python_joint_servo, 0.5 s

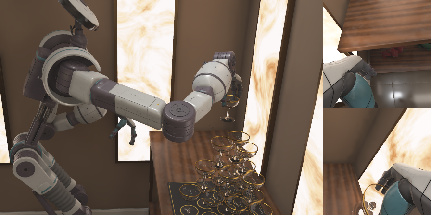R joints 99 51 -62 100 72 -71 17, 797 -209 1108, 1 0 -100, 88 48 1, 73, tips 21 10 153, 30 103 155, 6 103 154. L joints 5 14 4 136 24 -104 23, 366 209 747, -42 -26 -87, -89 -8 46, 119, tips 21 14 152, 30 -130 154, 6 -130 154. Torso joints 468. Base. Camera -86 -1654 1732, 32 87 -38, 94 -33 4
right.servo_j([1.723, 0.888, -1.075, 1.753, 1.249, -1.246, 0.304])
right.gripper.move(0.073)
right.move_thumb(0.021, 0.010, 0.153)
right.move_index(0.030, 0.103, 0.155)
right.move_middle(0.006, 0.103, 0.154)
left.servo_j([0.089, 0.247, 0.064, 2.381, 0.422, -1.810, 0.408])
left.gripper.move(0.119)
left.move_thumb(0.021, 0.014, 0.152)
left.move_index(0.030, -0.130, 0.154)
left.move_middle(0.006, -0.130, 0.154)
torso.move(0.468)
base.move(0.000, 0.000, 0.000)

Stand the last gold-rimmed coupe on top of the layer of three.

right.servo_j([1.739, 1.080, -0.992, 1.805, 1.407, -1.305, 0.185])
right.gripper.move(0.058)
right.move_thumb(0.022, 0.021, 0.153)
right.move_index(0.029, 0.095, 0.154)
right.move_middle(0.006, 0.099, 0.153)
left.servo_j([0.089, 0.248, 0.063, 2.382, 0.420, -1.810, 0.409])
